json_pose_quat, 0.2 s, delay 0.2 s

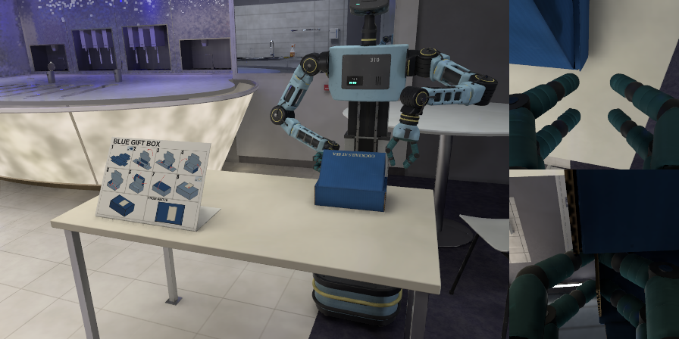R 418 -112 119, 100 6 -1, -5 100 3, 0, tips 19 -5 130, 19 8 128, -19 10 130, -19 -2 128. L 504 168 182, 8 -13 -99, -6 99 -14, 26, tips 19 21 131, 19 -21 131, -19 -21 131, -19 21 131. Base. Camera 1896 192 612, -88 -35 -32, -36 93 -4
{"right": {"position": [0.418, -0.112, 0.119], "rotation": [0.703, -0.009, 0.710, 0.030], "gripper": 0.000, "thumb": [0.019, -0.005, 0.130], "index": [0.019, 0.008, 0.128], "middle": [-0.019, 0.010, 0.130], "ring": [-0.019, -0.002, 0.128]}, "left": {"position": [0.504, 0.168, 0.182], "rotation": [0.037, -0.031, 0.996, -0.069], "gripper": 0.026, "thumb": [0.019, 0.021, 0.131], "index": [0.019, -0.021, 0.131], "middle": [-0.019, -0.021, 0.131], "ring": [-0.019, 0.021, 0.131]}, "base": [0.000, 0.000, 0.000]}

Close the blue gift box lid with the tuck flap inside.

{"right": {"position": [0.418, -0.113, 0.118], "rotation": [0.704, -0.011, 0.710, 0.028], "thumb": [0.019, 0.006, 0.124], "index": [0.019, -0.017, 0.111], "middle": [-0.019, -0.015, 0.115], "ring": [-0.019, 0.024, 0.108]}, "left": {"position": [0.482, 0.083, 0.203], "rotation": [0.019, -0.019, 0.999, -0.034]}}
